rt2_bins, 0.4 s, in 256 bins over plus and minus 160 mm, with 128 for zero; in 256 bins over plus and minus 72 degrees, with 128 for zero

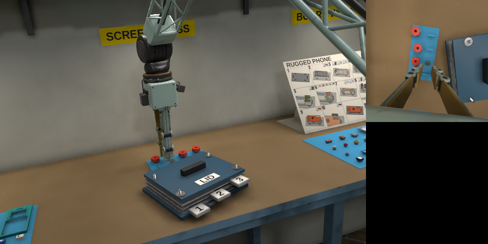R 209 -849 857, 0 0 -100, 1 100 0, 32. Base. Camera 442 106 1277, -29 -91 -31, -94 33 -9

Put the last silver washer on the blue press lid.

0 129 128 122 128 128 128 209 128 128 128
